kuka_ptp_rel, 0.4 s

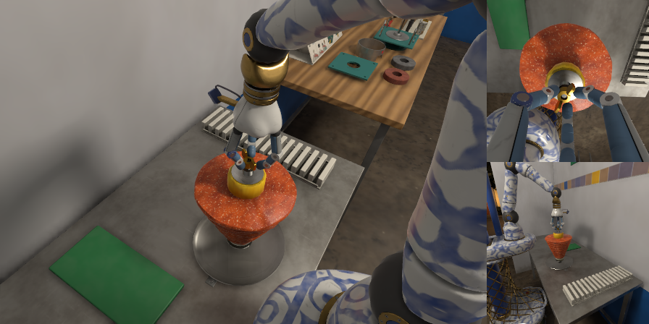R joints 16 7 -13 120 3 53 88, 377 -165 322, 1 0 -100, -47 -88 -1, 25, tips 0 -24 148, 16 9 146, -17 9 146. Torso joints 591. Base. Camera 182 244 767, 32 -63 -71, -85 -52 7

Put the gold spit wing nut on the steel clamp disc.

PTP_REL {A1 0.64, A2 -0.32, A3 -0.47, A4 -0.21, A5 -0.06, A6 0.53, A7 -1.07}
GRIP(66.3)
SET_thumb({thumb_x 0.0, thumb_y -24.9, thumb_z -1.9})
SET_index({index_x 16.8, index_y 10.1, index_z 0.9})
SET_middle({middle_x -17.0, middle_y 10.6, middle_z 1.1})
